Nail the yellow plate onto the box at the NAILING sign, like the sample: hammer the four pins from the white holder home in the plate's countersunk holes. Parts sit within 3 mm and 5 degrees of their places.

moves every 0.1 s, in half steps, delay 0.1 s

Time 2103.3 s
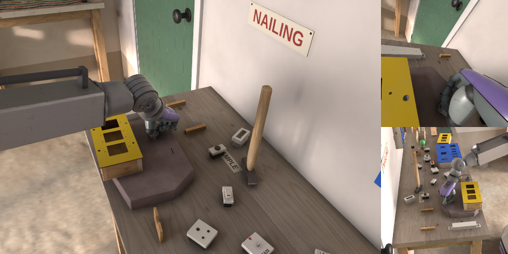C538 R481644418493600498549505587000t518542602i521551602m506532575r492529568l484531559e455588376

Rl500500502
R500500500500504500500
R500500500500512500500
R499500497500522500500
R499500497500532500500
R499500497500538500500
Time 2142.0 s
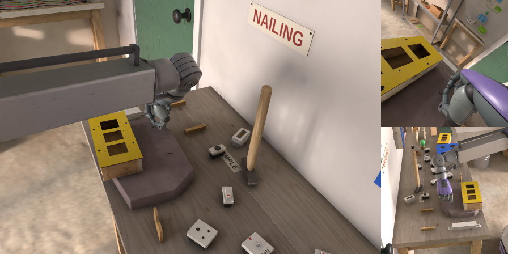C538 R480637419503599488442512581000t518543603i521552602m507532570r492529565l483531557e479581389

Rm500500499r500500498l501500500
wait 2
Rm499500507
Rm499503510
Rm499503510
Rm499504510
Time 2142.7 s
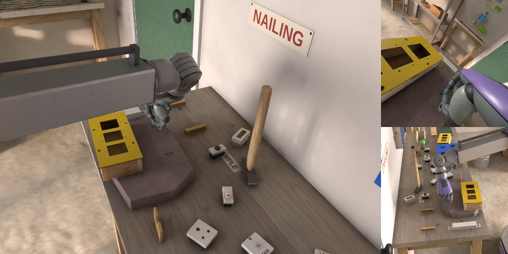C538 R480637419503599488442512581000t517543603i520552602m506534578r492529564l483531557e479581389

Rm500505509
Rm500505509
Rm500506509
Rm499506509
Rm499507509
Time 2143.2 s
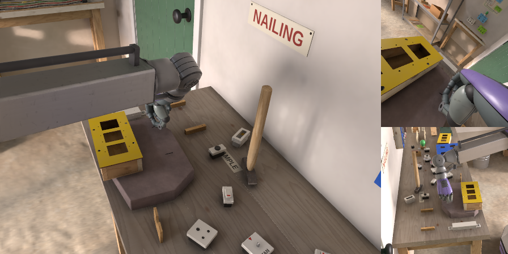C538 R480637419503599488442512581000t517543603i520551602m506540591r492529564l483531557e479581389

hold
hold
R499486497502506501500
R499470497502512501500
R499452497502524501500
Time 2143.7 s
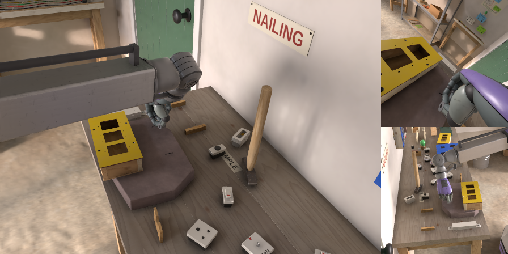C538 R480636419502599488444511582000t517543603i520552602m505545597r492529564l483531557e479581388

R497442498503532499500
R493446500504538498500
R491452503507538497500
R489460505508538498500
R487466506511536498500m500507507
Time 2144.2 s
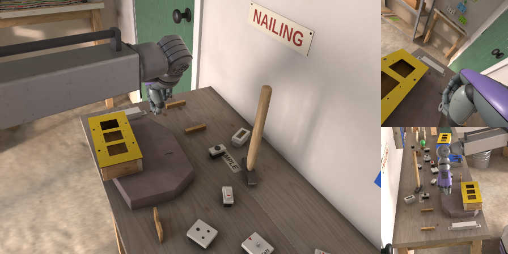C538 R479624420500600491470508595000t517543603i520552602m505545598r492529564l483531557e473571383

R487468506509538497500
R484468506509536494500m500506506
R487472506508536488500m500503505
R488478504505532482500m500502504
R489482502499528476500m500502504
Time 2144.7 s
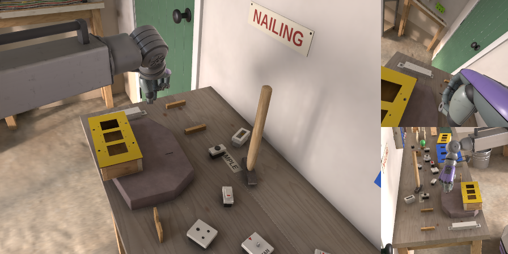C538 R476617422504600498501502600000t517543603i520551602m505553606r492529564l483531557e460566379

R489486502494522470500m500502504
R493490500491520466500m500503504
R494492501491518466500m500503504
R494494501491518466500m500503504
R494494501490518467500
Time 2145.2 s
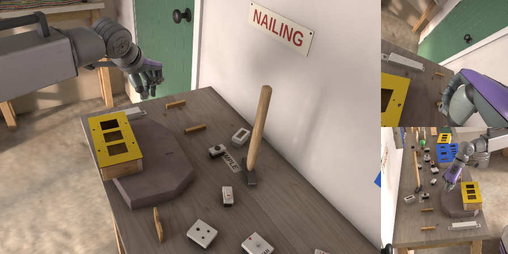C538 R475614423528595490521504598000t517543603i520552602m505557612r492529564l483531557e443564381

R492494502491518466500m500503503
R493494503491518466500m500503503
R494494501491518466500m500503503
R494496501490518467500m500503503
R494496501489518466500m500503503
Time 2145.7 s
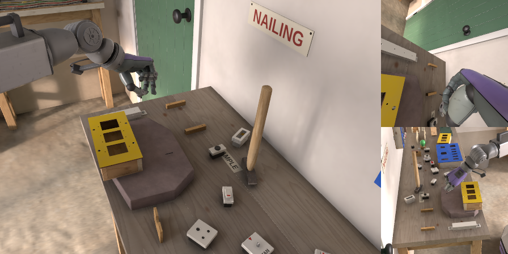C538 R475613423551583477537503593000t517544602i520551602m504561617r492529564l483531557e428567387

R494496501489518466500m500503503
R497502501487516465500m500503503
R497510501486514467500m500503503
R496514502483510467500m500503502
R497512501488506478500
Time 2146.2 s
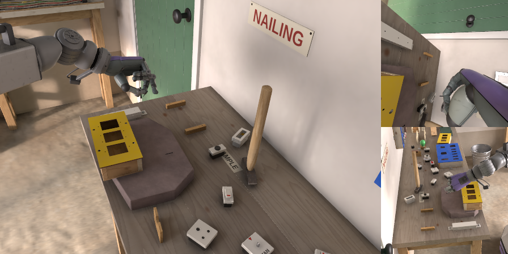C538 R475613423567562461550500587000t515544602i520551602m504566622r492529564l483531557e417575395

R499504497
hold
hold
hold
hold
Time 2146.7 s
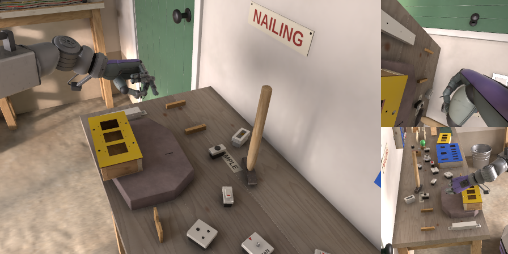C538 R474614423571556457552500586000t514544602i520550602m504567623r492529564l483531557e414579398

R499492497504498505500
R501486498506498509500
R501488498504500505500
R500496500498502496500
R498510499489504483500
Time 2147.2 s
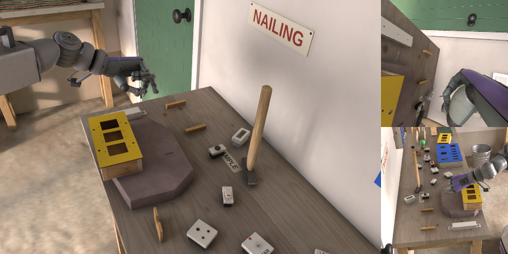C538 R475613424569559459551500586000t514544602i520550601m504567623r492529564l483531557e415577397

R498518499483506475500
R497524501481508471500
R497522501481508471500
R497522501483508472500
R498522499483508472500
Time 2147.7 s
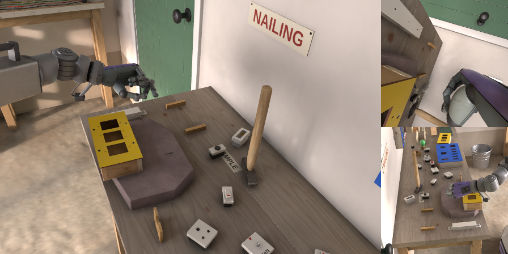C538 R474617424577537448556501583000t514544602i520550601m504567623r492529564l483531557e411588403

R501518498485506476500
R500512500488504482500
R498506499494504491500
hold
hold
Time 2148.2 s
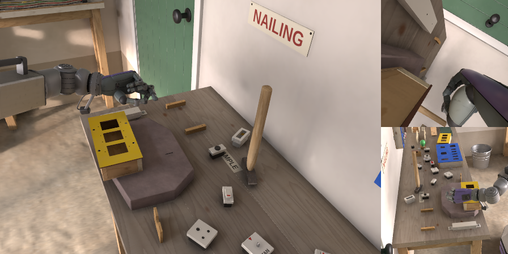C538 R474620424579519442560500580000t514544602i520550601m504567623r492529564l483531557e409600408

hold
hold
hold
hold
hold
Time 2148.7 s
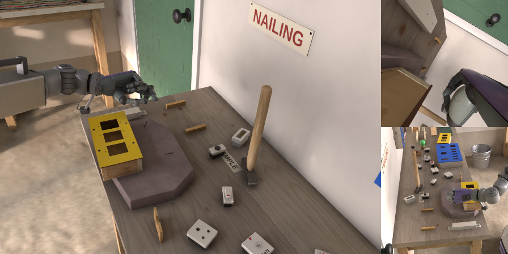C538 R474620424579519441560500580000t514544602i520550601m504567623r492529564l483531557e409600408

hold
hold
hold
hold
hold
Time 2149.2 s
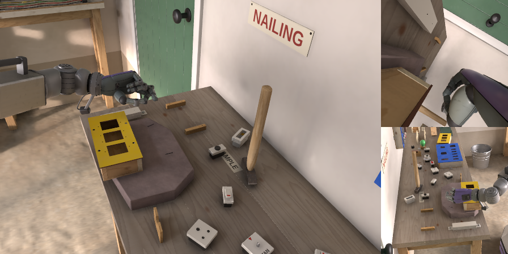C538 R474620424579519441560500580000t514544602i520550601m504567623r492529564l483531557e409600408

hold
hold
hold
R501490498507502504500t503499501i500505501m501475479r499503514l499502513
R503482499514504512500t503493502i499509502m502470467
R506472499522508517500t502492501i499511502m501477473
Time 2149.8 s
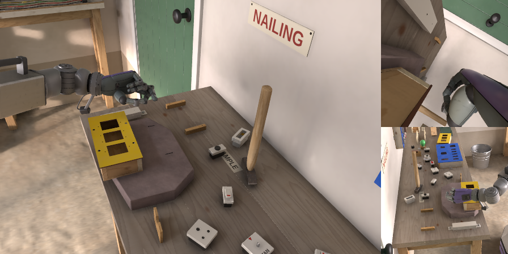C538 R474620424578521441560499580000t514544602i520551602m504562620r492529567l483531559e409599408

R506468499526510522500t500492502m501490481l500501504
R506466499530510524500
R506468499530510524500t499498501
R506476499530512524500t501500500m500499497l500500501
R504486501531514523500
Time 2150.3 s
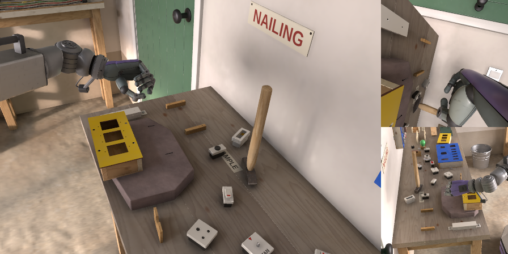C538 R475614424568547443567494574000t516534605i519562604m506537588r491532578l482532570e413584408

R503492499531514523500
R501496498531514523500
R502498497531514523500
R502498497531514523500
R501498498530514524500
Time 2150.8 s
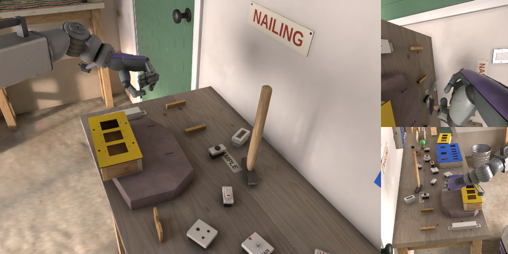C538 R475613425549573452577490563000t517535604i519562604m506537587r491532578l482532570e419575407

R501498498530514524500
R502500497531514523500
R502500497531512523500
R502498497531512523500
R503498495531514523500
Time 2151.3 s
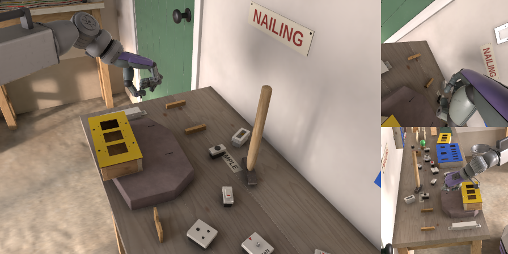C538 R475614425528591469585491551000t517535604i519562604m506537587r491532578l482532570e425568402

R502500497531514523500
R503502495531514523500
R502504497527518520500
R503504495526524519500
R501506498518530512500
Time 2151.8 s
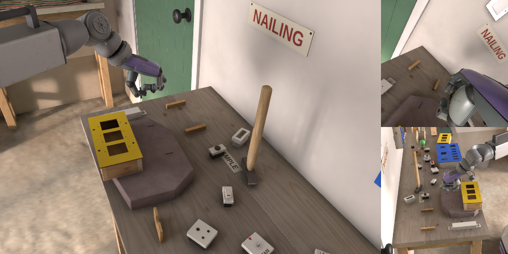C538 R475615426507599492592497538000t517535604i519562604m506537587r491532578l482532570e432565395

R501508498510534507500
R500510500503538502500
R500510500502540501500
R500510500500540500500
R502512501500540500500
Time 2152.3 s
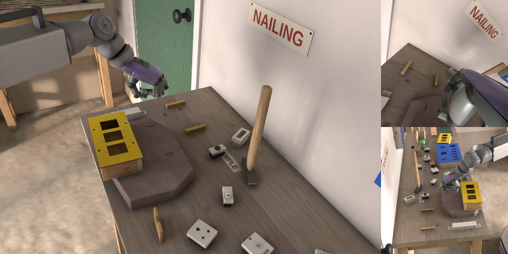C538 R475618426500600500600500509000t517535604i519562604m506537587r491532578l482532570e433567399

R502512501500540500500
R502510501500540500500
R500508500498540499500
R501510498498540499500
R500510500500540500500
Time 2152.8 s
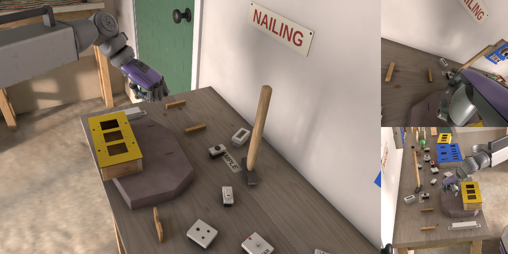C538 R476621427500600500597500474000t517535604i519562604m506537587r491532578l482532570e434570409

R500512500500540500500
R500514500502540501500
R500518500502540501500
R498522499503538502500
R496526499505540503500
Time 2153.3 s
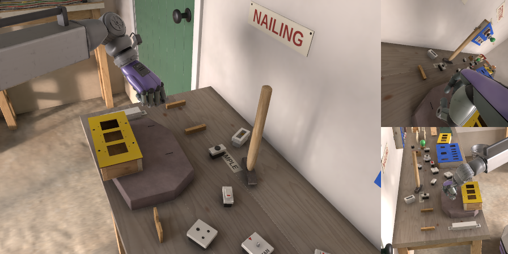C538 R476625427500600501582501443000t517535604i519562604m506537587r491532578l482532570e437573418

R496526499508538503500
R496528499506540502500
R494528498506540502500
R494528498508538503500
R494528498508538503500
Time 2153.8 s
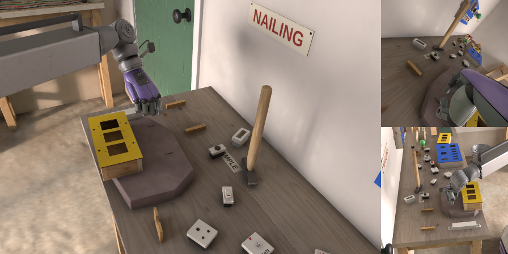C538 R475632428500600506558505419000t517535604i519562604m506537587r491532578l482532570e442578424

R497528498508538503500
R498524499506534502500
R497516498503526502500
R497508498502514501500
R499502497502504501500
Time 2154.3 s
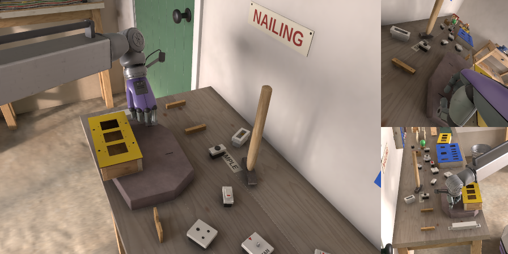C538 R474639428501599512531511406000t517535604i519562604m506537587r491532578l482532570e447583427

R499498497
hold
hold
hold
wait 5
R499504494
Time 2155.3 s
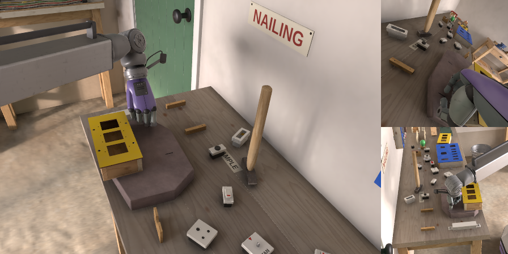C538 R474640428501599512530512405000t517535604i519562604m506537587r491532578l482532570e447584427

R498510489500498500500
R497512486
R497510486500496500500
R498506492
hold
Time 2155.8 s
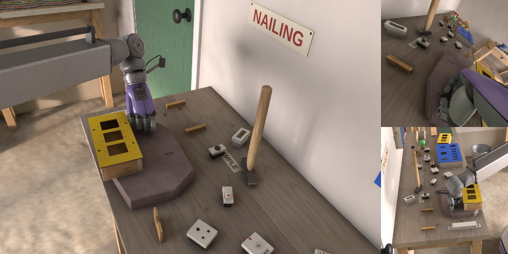C538 R473642426500599512532511406000t517535604i519562604m506537587r491532578l482532570e447586425

hold
hold
hold
R497498498
hold
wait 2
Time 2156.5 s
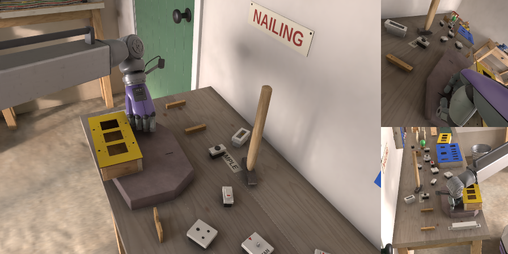C538 R473643426500599512532511406000t517535604i519562604m506537587r491532578l482532570e446586424

hold
R501496496
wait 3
R498502499
R498504499
R499506497
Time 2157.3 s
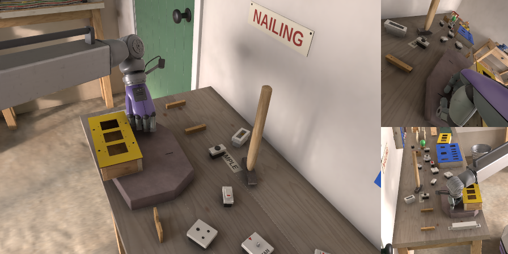C538 R473643426500599512532511406000t517535604i519562604m506537587r491532578l482532570e446586424

R499506497i499500501
Rt501501500
hold
Ri499502502
Rt500503498i500500501m500499499r500499498l501500499
Rt500505497i500497500m501498496r500499496l501499496
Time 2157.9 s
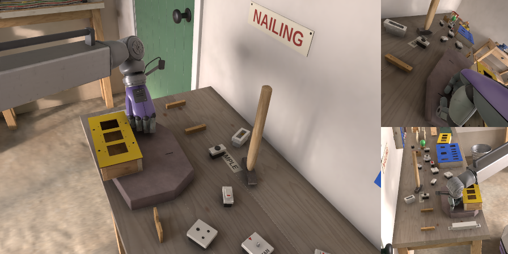C538 R473643426501599512532511406000t518536604i519560602m506537587r491532578l482532570e446587424

Rt500505497l502499496
R500502500t500498501i500502502m500500501r500500501l500500502
R499498497i499503503l500501502
Ri499504504
Ri499504504l500501502
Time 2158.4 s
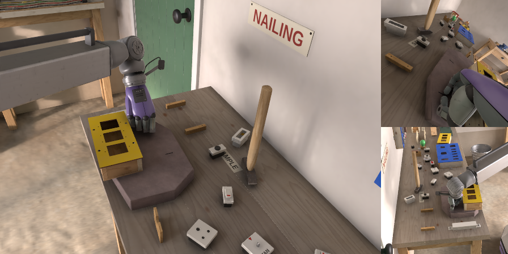C538 R473644426501599512532511406000t518537603i519558602m506536586r491531578l482532569e446587424

Rm500501501
Ri499505503
Ri499505503
Rt500502500i499501502
Rt500502499i500499500m500500499r500500499
R501504498t500504498i500497499m500499497r500499497l501499498
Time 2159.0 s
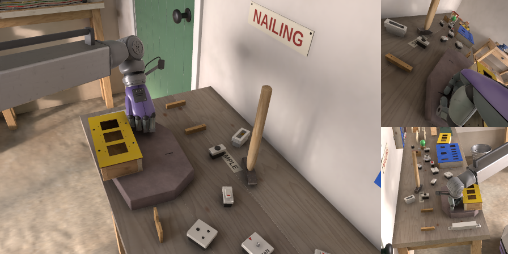C538 R473643426501599512532511406000t518537604i519558603m506536587r491531579l482532570e446587424

Rt500506497i501495497m500498496r500499496l501499496
Rt500500501i500502501m500500501r499500500l500500501
R499502497i499504503r500501501
R499502497i499505504l500501502
R499504497t500497502i499505504l500501501
hold
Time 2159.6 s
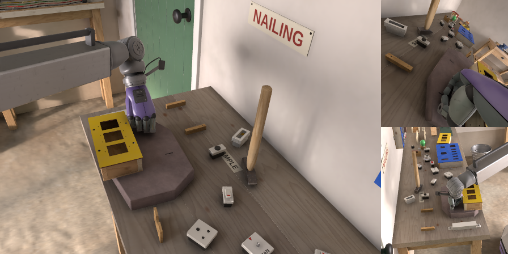C538 R473644426501599512532511406000t518540603i520555602m506536586r491532578l482532570e446587424

Ri498506504
Rt499497503i498507505
R499506497
Rt500496503i498508505
Ri498508506
Ri498509506
hold
Rt500496503i498510506
Ri498508506
Rt500502501i500499502
R499506497t500503500i500498500
Rt500504500i500498500
R498504499i500498500
Rt500503501
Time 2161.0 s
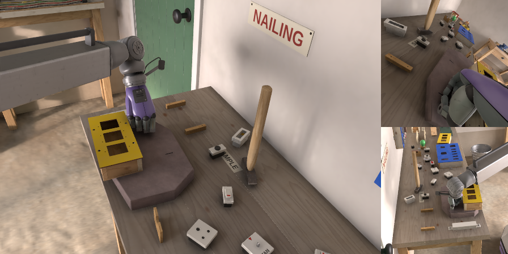C538 R473644426501599512532511406000t518540603i520554602m506536586r492532578l482533570e446587424

R499504497
hold
Rt500498500i500499499
Rt501501499i501497498m500499498r500499498l501499499
Rt501503498i501495497m500498496r500499496l501499496
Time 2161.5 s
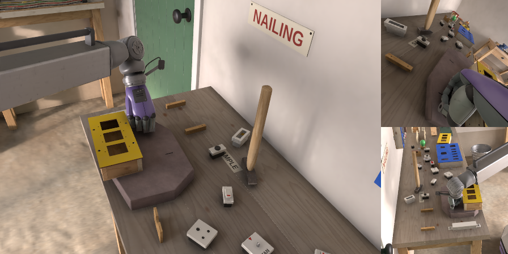C538 R473644426501599512532511406000t518542603i520553602m506536586r492532578l482533570e446587424

Ri501495497m500498496l502499496
Rm500498496r500499496l502500496
R501504498t500502500i500497499m500498496r500499496l501500496
Rm500499496r500499496l501499496
Rm500499496r500499496
